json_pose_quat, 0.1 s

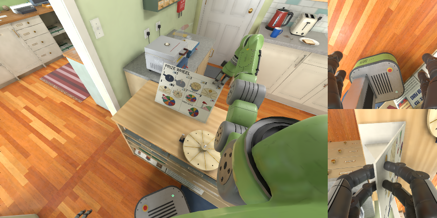R 563 -524 1101, 11 28 -95, -64 76 14, 0, tips 18 -6 145, 18 9 146, -18 6 146, -18 -8 147. L 166 425 682, 0 0 -100, 95 -30 0, 126, tips 18 74 147, 18 -74 147, -18 -74 147, -18 74 147. Base. Head -20 52. Camera 121 -10 1613, 57 -22 -79, -34 -94 1
{"right": {"position": [0.563, -0.524, 1.101], "rotation": [0.101, -0.330, 0.932, 0.112], "gripper": 0.000, "thumb": [0.018, -0.006, 0.145], "index": [0.018, 0.009, 0.146], "middle": [-0.018, 0.006, 0.146], "ring": [-0.018, -0.008, 0.147]}, "left": {"position": [0.166, 0.425, 0.682], "rotation": [0.000, 0.808, 0.590, 0.002], "gripper": 0.126, "thumb": [0.018, 0.074, 0.147], "index": [0.018, -0.074, 0.147], "middle": [-0.018, -0.074, 0.147], "ring": [-0.018, 0.074, 0.147]}, "base": [0.000, 0.000, 0.000], "head": [-0.348, 0.910]}

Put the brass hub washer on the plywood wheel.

{"right": {"position": [0.552, -0.536, 1.100], "rotation": [0.099, -0.337, 0.930, 0.112], "thumb": [0.018, 0.002, 0.142], "index": [0.018, -0.006, 0.139], "middle": [-0.018, -0.009, 0.139], "ring": [-0.018, 0.009, 0.138]}}
